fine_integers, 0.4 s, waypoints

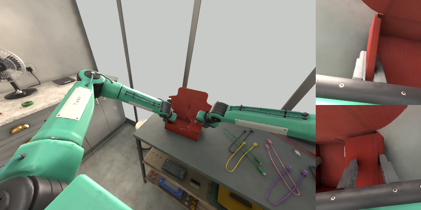R 681 11 75, 45 27 -85, 9 -96 -26, 41. L 694 209 19, 55 -3 -83, -6 -100 0, 9. Base. Camera 134 39 547, 74 36 -56, 44 -90 0
68086,1102,7539,-27823,-313,-6773,4147,69357,20885,1867,29965,-847,9006,898,0,0,0

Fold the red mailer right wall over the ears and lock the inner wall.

68539,1543,4139,-29943,690,-9431,4647,69512,20843,1482,29787,-841,9435,0,6,-4,-7
